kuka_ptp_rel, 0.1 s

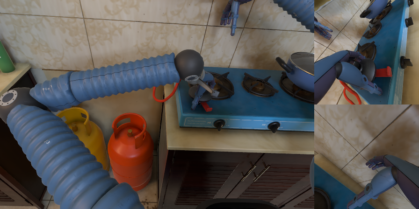R joints 114 25 -73 83 -111 95 -125, 840 -49 1195, 0 0 -100, 100 0 0, 116, tips 15 -27 139, 23 111 142, 6 111 142, -11 111 137. L joints 101 53 -72 136 75 -71 46, 551 87 1011, 10 -9 -99, -75 65 -13, 82, tips 15 7 145, 24 -91 141, 6 -89 142, -11 -94 137. Torso joints 235. Camera 27 284 1457, 73 -4 -68, 0 -100 6

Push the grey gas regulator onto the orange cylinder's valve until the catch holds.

R: PTP_REL {A1 0.01, A2 0.02, A3 0.01, A4 0.06, A5 0.00, A6 0.02, A7 0.03}
L: PTP_REL {A1 0.68, A2 -0.20, A3 0.58, A4 -0.38, A5 1.08, A6 -0.52, A7 -0.21}
L: GRIP(72.6)
L: SET_ring({ring_x -0.2, ring_y -1.3, ring_z 0.0})
